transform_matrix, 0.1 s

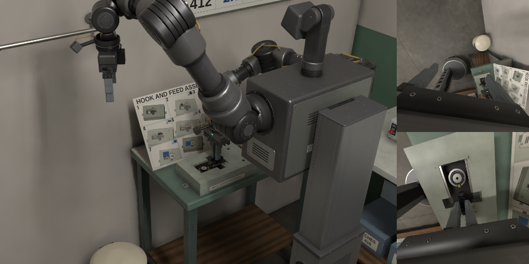R 447 21 83, 0 0 -100, 100 -2 0, 11. L 344 495 548, 0 0 -100, 86 -51 0, 110. Base. Camera -824 1043 1169, 69 -51 -52, -58 -81 2
right matrix: 0.020 1.000 0.000 0.447 1.000 -0.020 0.005 0.021 0.005 0.000 -1.000 0.083; gripper: 0.011
left matrix: 0.506 0.862 -0.004 0.344 0.862 -0.506 0.000 0.495 -0.002 -0.003 -1.000 0.548; gripper: 0.110
base: 0.000 0.000 0.000

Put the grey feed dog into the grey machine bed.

right matrix: 0.021 1.000 0.000 0.447 1.000 -0.021 0.005 0.022 0.004 0.000 -1.000 0.081; gripper: 0.009
